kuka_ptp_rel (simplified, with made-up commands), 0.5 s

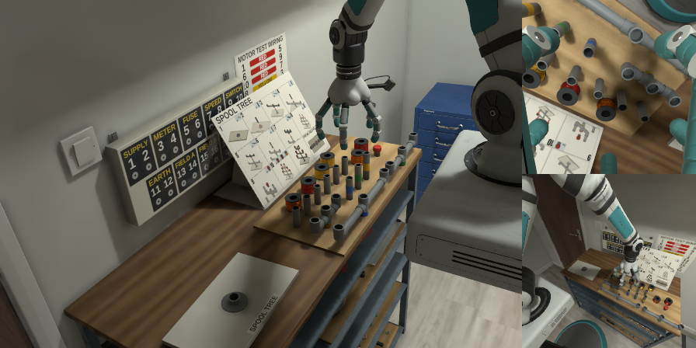R joints 33 25 115 0 40 -100, 457 -256 236, 0 0 -100, 39 92 0, 124, tips 0 -73 147, 65 -21 147, 41 55 147, -41 55 147, -65 -21 147. Torso joints 861. Base. Camera 12 757 767, 51 -70 -50, -84 -54 -10

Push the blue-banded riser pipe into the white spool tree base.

PTP_REL {A1 -0.38, A2 8.20, A3 -4.57, A4 -0.45, A5 -3.50, A6 18.47}
GRIP(88.0)
SET_thumb({thumb_x 0.0, thumb_y 13.8, thumb_z 0.0})
SET_index({index_x -16.2, index_y 4.8, index_z 0.0})
SET_middle({middle_x -10.6, middle_y -13.4, middle_z 0.0})
SET_ring({ring_x 10.6, ring_y -13.4, ring_z 0.0})
SET_little({little_x 15.9, little_y 4.3, little_z 0.0})
